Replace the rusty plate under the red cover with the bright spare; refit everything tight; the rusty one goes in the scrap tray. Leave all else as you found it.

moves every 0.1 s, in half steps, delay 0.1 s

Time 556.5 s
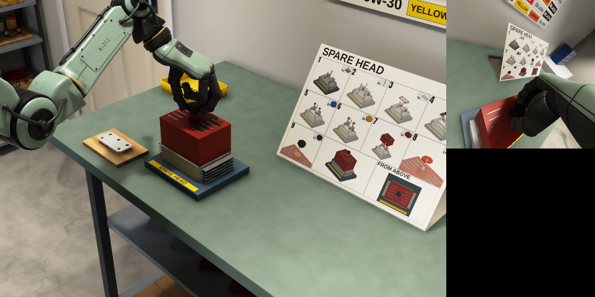C532 R484652538500600501595500467030t519532649i531581650m508582650r486548579e412619472

R500498500498530501500t501507498i499497499m500496498r500500499
R500500500498490501500t502518496i499494498m499492497r500500497
R498500499498452501500t502525493i498490497m499488496r500500496
R497498497498430501500i499490497
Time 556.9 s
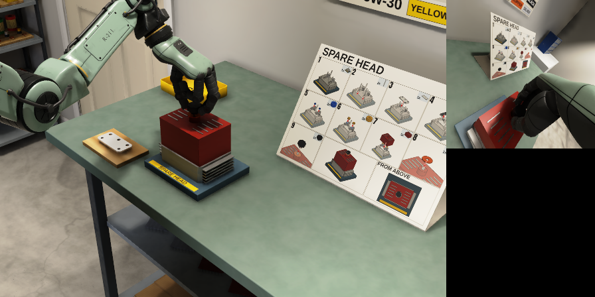C532 R484652538500600500596500471026t520534648i531579650m508581650r486548577e412619472

R501498498500422500500t501523493i499487496m500487495r500500497
R501500498500422500500r500500497
R501498498502422499500r500500497
R501498498502424499500t500523493i498488497m500488496r500501497
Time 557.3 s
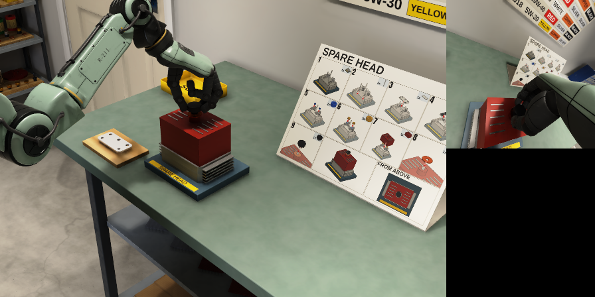C532 R483652538500600499595500530026t521534648i531578649m508580649r486548573e411628460

R501498498502426499500r500501497
R502498499501426502500
R504500499501428502500r500501497
R504500499502428501500
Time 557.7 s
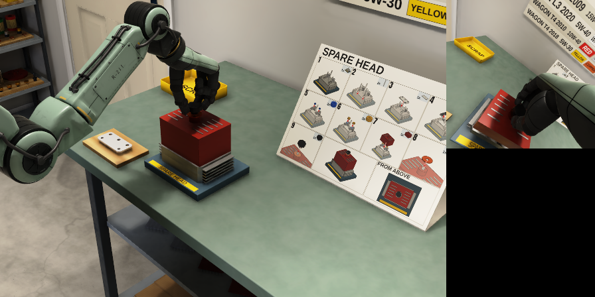C532 R483652538500600499565501576026t520534648i531578650m508580650r486550570e415630454

R504500499502426501500
R504500499501426502500r500502499
R504500501501424502500
R504500501501422502500
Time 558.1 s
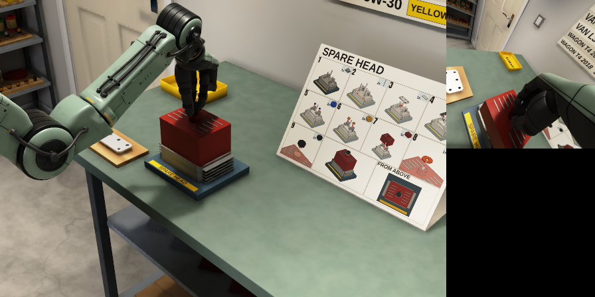C532 R483652537500600499513501599026t521534648i531577650m508580650r486552568e425625454

R504500501502422501500
R504500501502426501500
R503500503501430502500t499522493i498490497m499490496
R503498503500450500500t499510498i499496499m500495499
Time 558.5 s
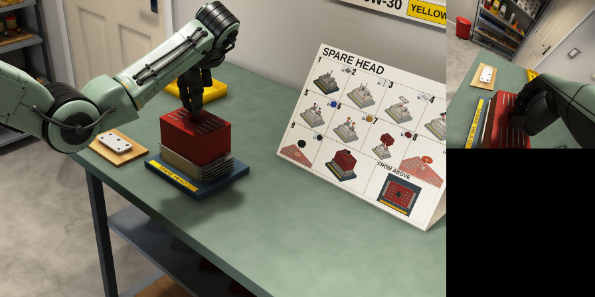C532 R484652537500600500457500590026t521534648i531578650m508580650r486552568e436612459

R503498503500478500500t500499500i500501500m501500500
Rm500501500
R502500501
Rt499500500i500501500m500501500
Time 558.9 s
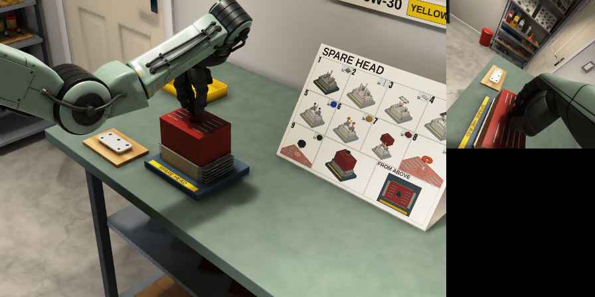C532 R484652537500600500449500586030t522531649i531579650m509581650r486552568e438609461

Rt499499500i500502500m500502500
Rt498495500i500506500m500505500r500499502
Rt498494500i499507500r500498506
Rt498496500i499505500r500499506
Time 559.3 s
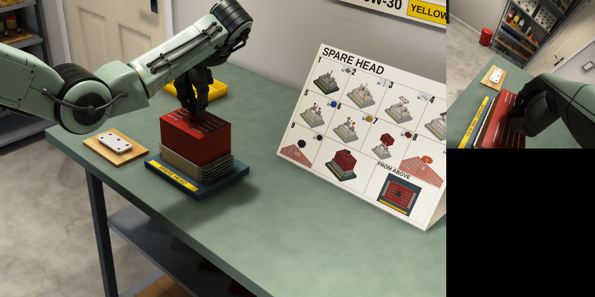C532 R484652538500600500449500586038t520527649i531585650m508585650r486551570e438609461

R498500501500518500500t499499500i500501500r500499507
R498500501500546500500i500499500r500499506
R498500499500564500500r500498505
R498500499500572500500
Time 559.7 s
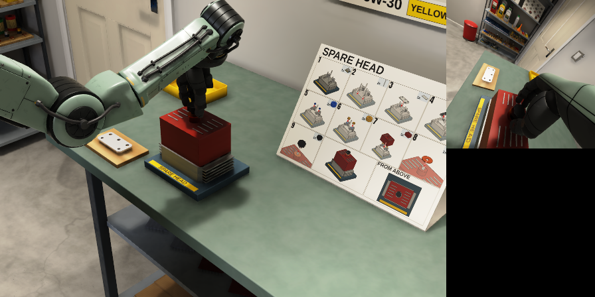C532 R484652538500600500477500597040t520526649i531586650m508586650r486549578e432617457

R500500500500576500500
R500500500500578500500r500500501
R498500501500576500500
R498500501499574498500
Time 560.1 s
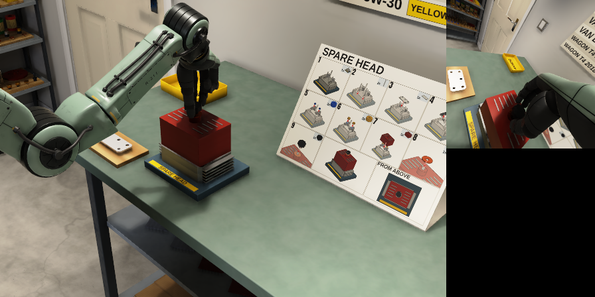C532 R484652537499600500535500594040t520526649i531586650m508586650r486549580e421627453

R498500501499572498500
R499500502499572498500
R501502502498572499500
R501502502498572499500
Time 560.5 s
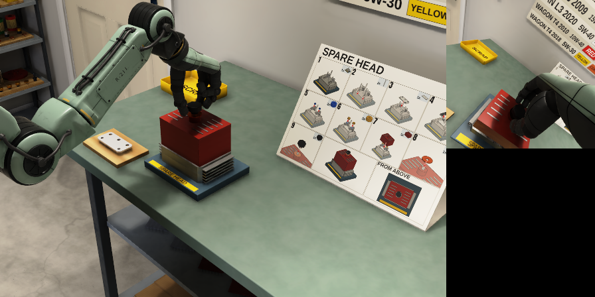C532 R484652537499600500579500561040t520526649i531586650m508586650r486549580e413630455

R499500502498572499500
R499500502498574499500t500502500i500498500m500498500
R499500502498578499500t500506500i500495500m500495500
R499500502498578501500i500495500m500495500
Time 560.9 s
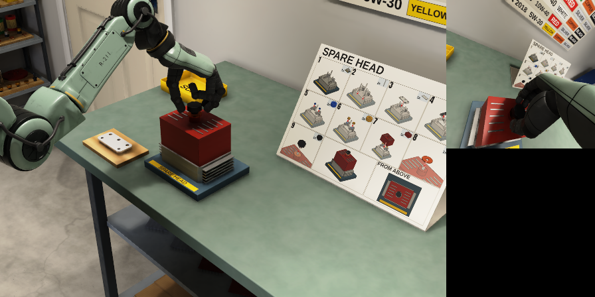C532 R484652538500600501600500507037t520528649i531584650m508584650r486549580e410626463

R501500502498578501500t500505500i500495500m500495500
R501500502498578501500t500505500i500495500m500499500
R500498500496552499500t500503499i500499499m500498499
Rt501513496i499495498m500493497r500500497
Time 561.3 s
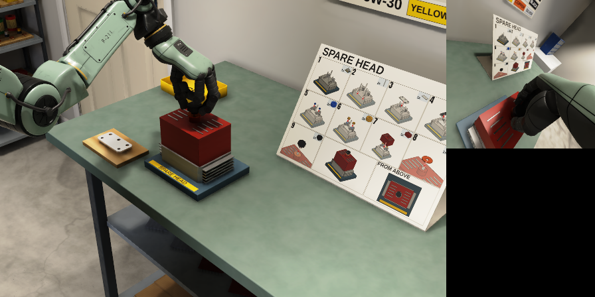C532 R484652538500600501590500457029t519532649i531579650m508582650r486549580e413616475

R498500499498478501500t503521493i499492497m499489496r500500496
R499498498501444502500t502517495i499493498m499491497
R499498498500426500500r500500497
R499498498500420500500t501518495i499491498m500491497r500500497
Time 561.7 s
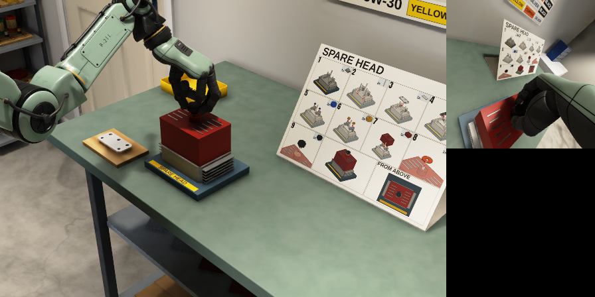C532 R484652538500600500599500490027t521534648i531579649m508580649r486549576e411623468

R501498498500420500500t501522493i498489497m500489496r500500497
R501498498502424499500t501523493r500501497
R501498498502426501500r500501497
R502498499502426501500t500523493r500501497
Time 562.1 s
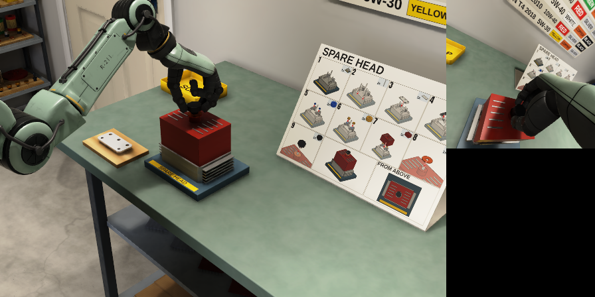C532 R483652538500600499588500547026t521534648i530579649m508580649r486549572e411630457

R502498499502426499500r500501497
R502498499500428500500
R502498499501428502500r500501498
R504498499501426502500
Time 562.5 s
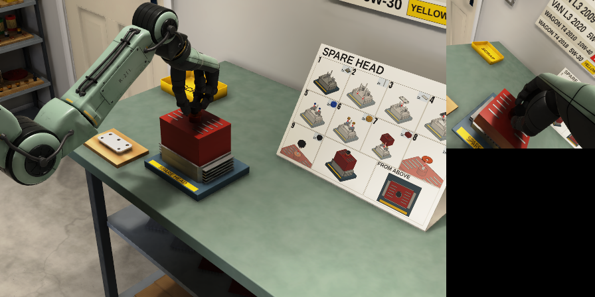C532 R483652538501600499550501587026t520534648i530578649m508580649r486551569e417629453

R504498499502424501500
R504498501501424502500
R504498501501422502500
R504498501501422502500
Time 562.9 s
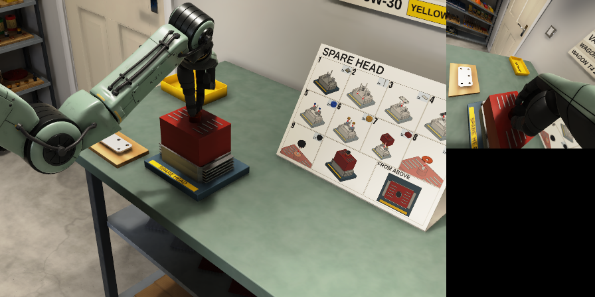C532 R483652537501600499493501600026t521534648i530578649m508579649r486551568e428621455

R505498503501426502500
R503498503501434502500t499518495i499492498m500492497r500501499
R502498501501460502500t499506498i500497499m500497499r500501500
R502498501501490502500t499500500i500501500m500501500r500499500
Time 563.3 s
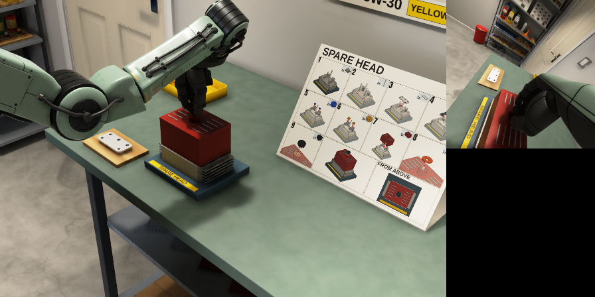C532 R484652537500600500450500586027t521533648i531579649m508579649r486552567e438610460

R501498502500526500500t500499500r500499501
R501498502500554500500i499501500m500501500
R500500500500568500500t499500500i500501500m500501500
R498500501500576500500t500498500i500503500m500503500
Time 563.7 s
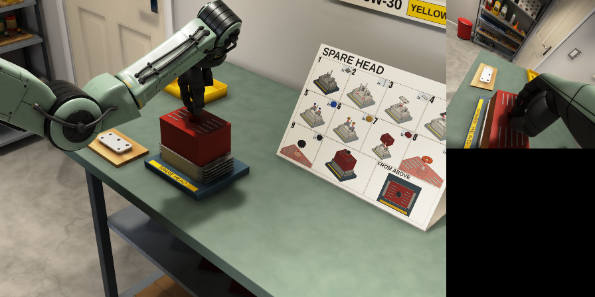C532 R484652537500600500481500598031t521531649i530581649m508581649r486551568e431619456

R498500501500578500500t500497500i500504500m500504500
R498500501500576500500t501497500
R498502501500576500500t500498500i500501500r500500501
R498502501500574500500i500501500m500501500r500498506
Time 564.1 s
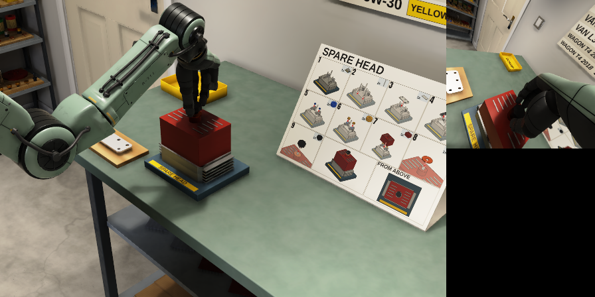C532 R484652538499600500540500592038t521528649i530584649m508585649r486551569e420628453

R498502501498572499500t499499500r500499506
R501502502498572499500r500499507
R499502502498572499500m500501500r500499506
R498500501498574499500
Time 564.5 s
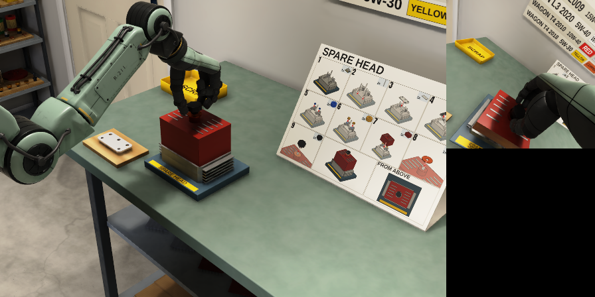C532 R484652538499600500582500557039t520527649i530585650m508585649r486549577e413630456

R501500502498574499500
R501500502498576501500t499503500i500498500m500497500r500500501
R501502502498578501500t499505500i500495500m500494500r500500501
R499500502498580499500m500496500
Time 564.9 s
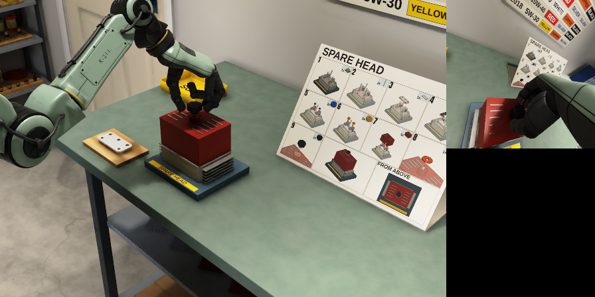C532 R484652538499600501600501502035t519529649i530583650m508583649r486548579e411625465

R499500502498580499500t500504500m500496500
R500500500498568501500t500499500i500497500m500496500
R500500500496540501500i500496500m501500500
R498498501496504501500m500501500
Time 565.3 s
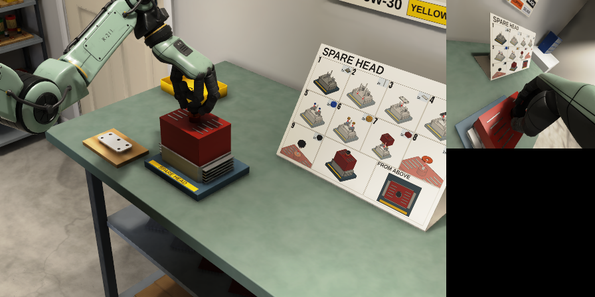C532 R484652538500600501590500455031t519530649i530579650m508581650r486548580e413616475

R498500499498462501500t501508499i500499500m500497499r500500499
R498500499500434500500t502518496i499495498m499492497r500500497
R497500497500422500500t503525493i499491497m499488496r500500496
R499500498500420500500t501524493i499489497m500488496
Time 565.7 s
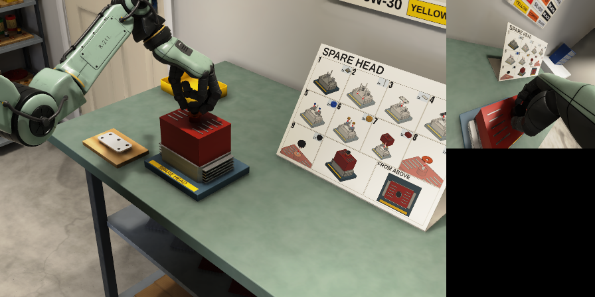C532 R483652538500600499600500496027t521534648i531579650m508580650r486548577e411624466

R501500498500422500500i499488497m500487496r500500496
R501498498502424501500
R502500499502424501500r500500497
R502500499502426499500t499523493r500501497
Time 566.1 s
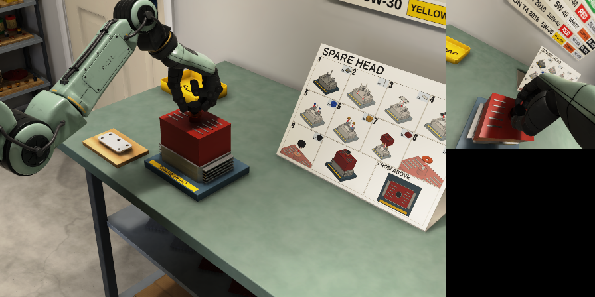C532 R483652538500600499585501552026t521534648i531578650m508579650r486548573e412630457

R502500499502428499500
R504500499501426502500r500501497
R504500499501426502500
R504500499502426501500r500501497
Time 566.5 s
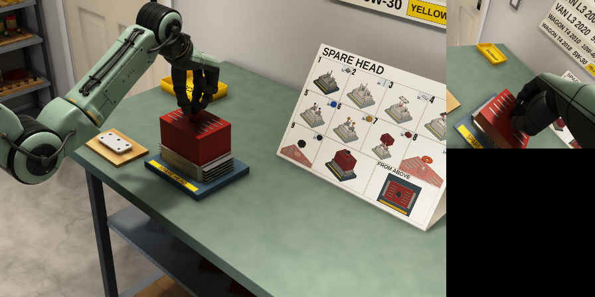C532 R483652538500600499545501590026t521533648i531578650m508579650r486549570e419628453

R504500499502424501500
R504500501501422502500
R504500501500422500500r500502499
R504500501501424502500
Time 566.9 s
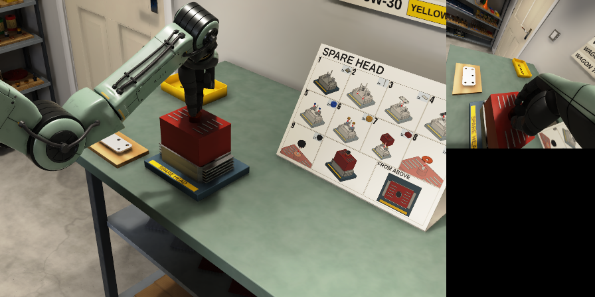C532 R484652537501600500487500599026t521533649i531578650m508579650r486551568e430620455

R505500503501428502500
R503498503501442502500t499514497i499494499m500494498
R503500503500470500500t500501500i500499500m500499500r500499500
Rt499500500i500501500m500501500
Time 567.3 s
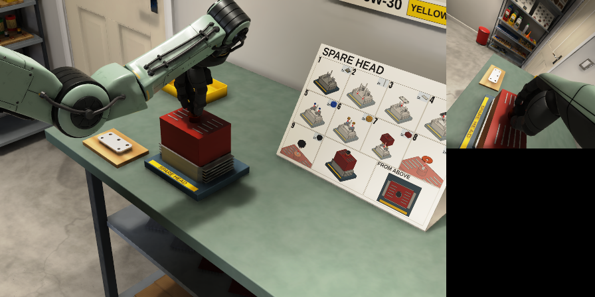C532 R484652537500600500449500586027t522532649i531578650m508579650r486552567e438609461

R502500501t499500500
Rt499500500i500501500m500502500
Ri500501500
Rt499496499i500505500m500504500
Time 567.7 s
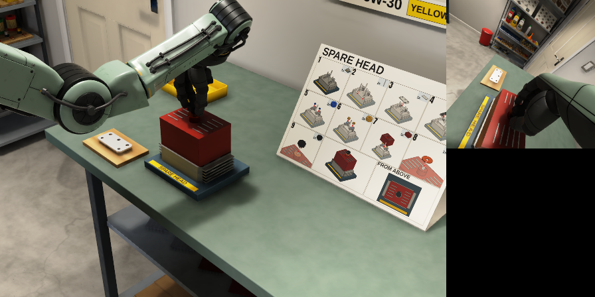C532 R484652538500600500449500586031t522531649i532580650m508581650r486551567e438609461

Rt498495499i499507500m500505500r500498506
Rt497495499m500504500r500497508
R498500501501512502500t498498500i499502500r500497508
R499500498500540500500r500499507
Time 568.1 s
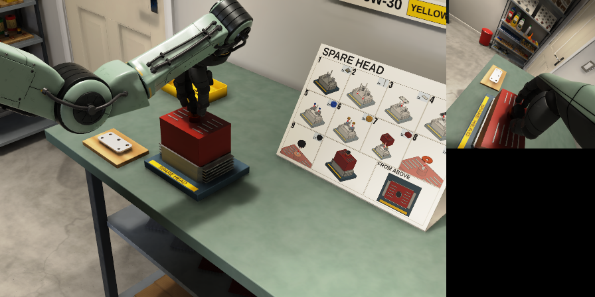C532 R484652538500600500452500588041t519526648i531586650m508586650r486548575e438610460

R499500498500562500500
R496498499500572500500r500501503
R498500501500576500500
R498502501500576500500
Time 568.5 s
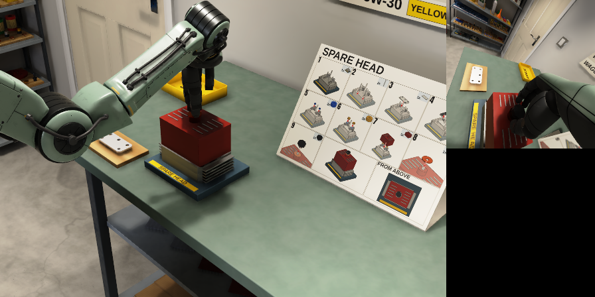C532 R484652537499600500503500600041t519526649i530586650m508586650r486548579e427623454

R498502501499576498500
R500500500499574498500
R499500502499572498500
R499500502499572498500
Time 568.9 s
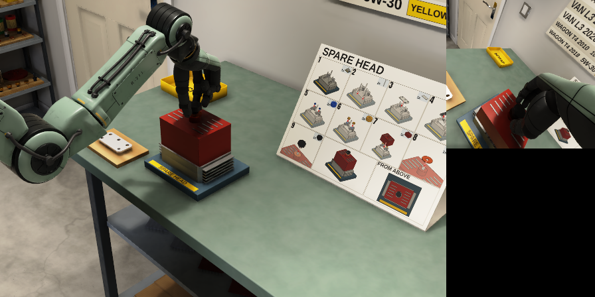C532 R484652538499600500557500582041t519526649i530586650m508586650r486549579e417629453

R498500501499572498500
R501500502498572499500
R501500502498574499500
R499500502498574499500t500501500i500499500m500498500
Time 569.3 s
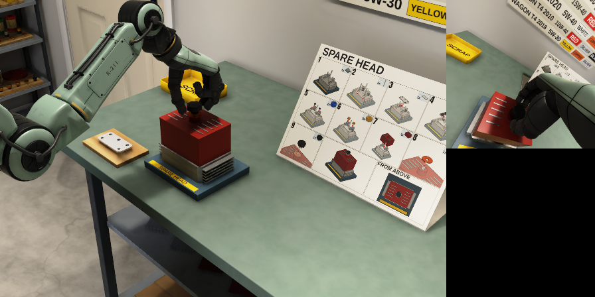C532 R484652538500600501592500539041t519526649i530586650m508586650r486549579e411629458

R499500502498576501500t500504500i500495500m500495500
R499500502498578501500t500505500m500494500
R501500502498578499500i500495500m500494500
R501500502498578499500t500504500i500495500m500495500
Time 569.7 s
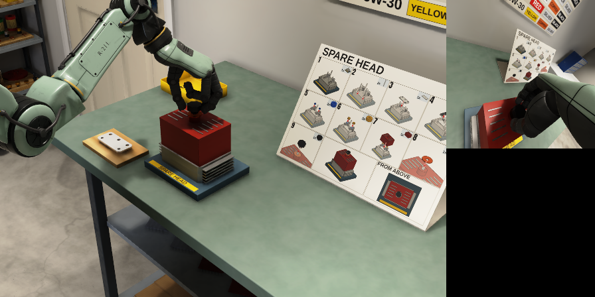C532 R484652538500600501598500480032t519530649i530581650m508581650r486549579e411622469

R498500501496558501500t500500501m500500499
R498500501496526501500t501508498i500496499m500495498r500500499
R498500501498486501500t502518495i499493498m500490496r500500496
R498498499500448500500t502517495i499494498
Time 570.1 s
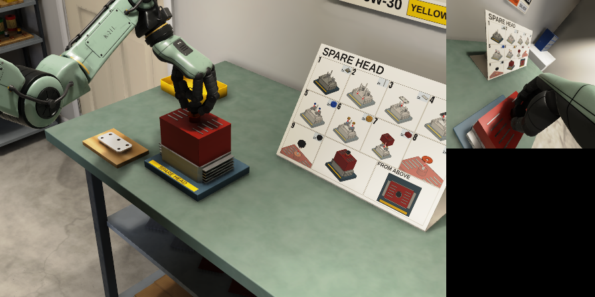C532 R484652538500600500592500461027t520532648i531578650m508580650r486549578e412617474

R498498499500428500500t501515496r500500496
R499498498500422500500t500517495i499492497m500489496r500500497
R499498498500422500500t500520494i499490497m499488495r500500497
R501498498500422500500t500522493m499487495r500501497
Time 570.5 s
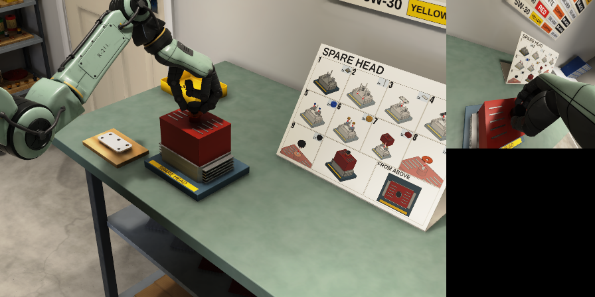C532 R484652538500600499599500517026t521533648i531578649m508580650r487549573e410627462

R501498498502424501500i498490497r500501497
R501498498502426501500r500501497
R502498499500428500500r500501497
R502498499500428500500
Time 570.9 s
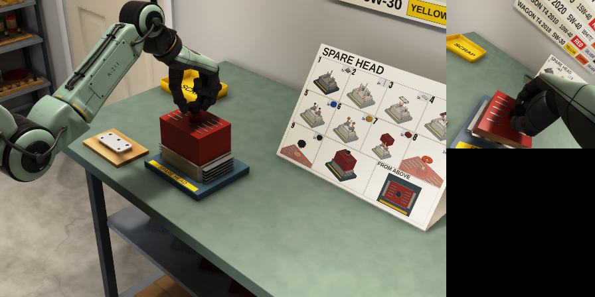C532 R483652538500600499574500568026t521533648i530578649m507579650r486550570e414630455

R504498499502428501500
R504498499502426501500t499522493r500502499
R504498499501424502500
R504498499501424502500
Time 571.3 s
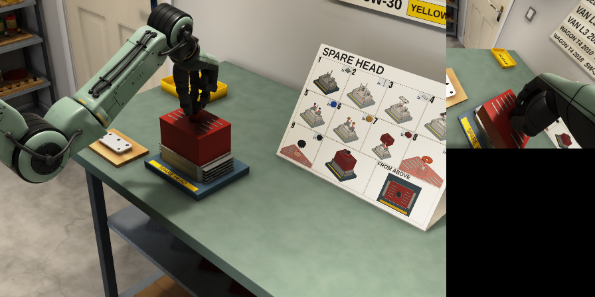C532 R483652538501600499525500597026t521533648i530578649m507579649r486552568e422627453

R504498501501422502500
R504498501501422502500
R504498501501426502500
R504496501501432502500t498519495i499492498m500491497
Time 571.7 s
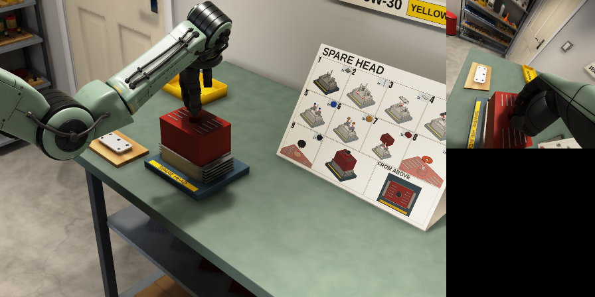C532 R483652537501600500468500595026t521533648i530578649m507579649r486552568e434615458

R505496503501454502500t499508498i500497499m500496499
Rt500499500i500501500m499500500
R502498501500520500500m500501500
R502498501500550500500
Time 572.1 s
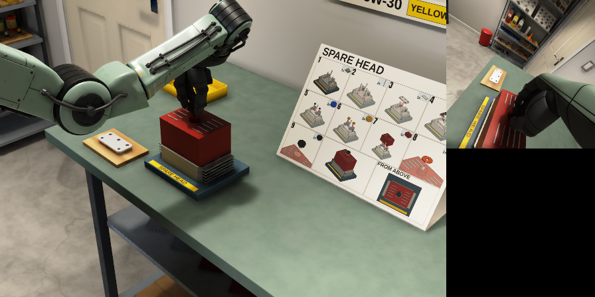C532 R484652538500600500455500589029t522531648i531579649m507579650r486552568e437611460

R500500500500566500500t499500500i499500500m500501500
R500500500500574500500t500499500i500502500m500503500
R498500501500578500500t501496500i500504500m500504500
R498500501500578500500i500504500
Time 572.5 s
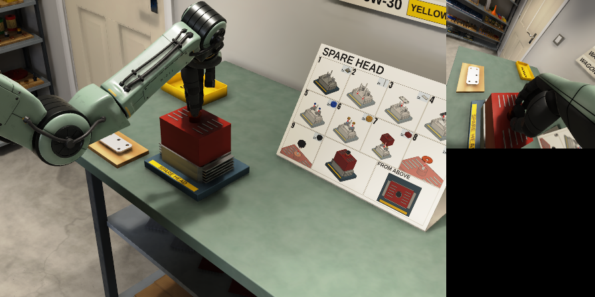C532 R484651538500600500509500600034t521529649i530582650m507582650r486552568e426624454

R498502501500576500500i500502500m500502500r500500501
R498502501499572498500t499500500i500501500m500502500r500498505
R500500500498572499500i500501500m501502500r500499506
R500500500498572499500t498500500r500499506
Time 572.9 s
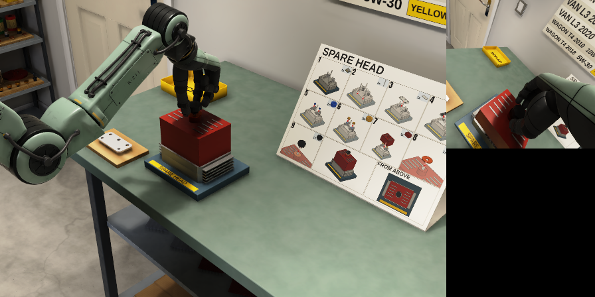C532 R484651538499600500562500579038t521527649i530584650m507585650r487551572e416629453

R498502501498572499500i500501500r500499506
R499502502498572499500i500501500r500498505
R499500502499574498500r500498504
R499500502498576501500t500502500i500499500m500498500
